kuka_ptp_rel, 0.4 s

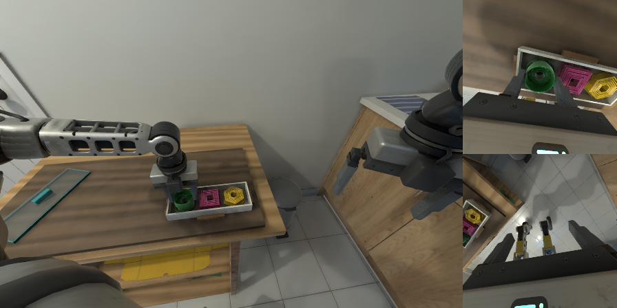R joints 97 40 -82 115 -80 99 -104, 378 -129 1039, 0 0 -100, 0 -100 0, 110. L joints 72 73 -90 125 76 -80 85, 334 284 866, 0 0 -100, 52 -85 0, 57. Torso joints 411. Base. Camera 117 34 1292, 69 30 -66, 40 -92 0

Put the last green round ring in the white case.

L: PTP_REL {A1 -2.23, A2 -0.80, A3 -1.10, A4 -1.38, A5 -2.39, A6 2.35, A7 0.05}
L: GRIP(52.3)
